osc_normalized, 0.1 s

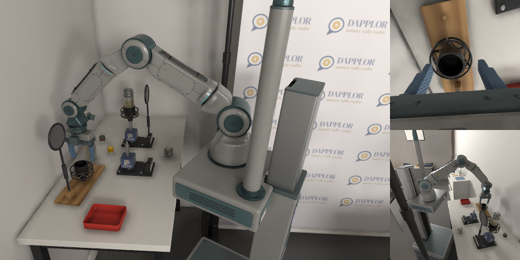R 620 206 126, 0 0 -100, -95 -31 0, 76. Base. Camera -245 837 786, 42 -78 -47, -87 -50 4

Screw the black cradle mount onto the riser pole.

[0.006, 0.013, -0.018, 0.000, 0.001, 0.009, -0.38, 0.000, 0.000, 0.000]
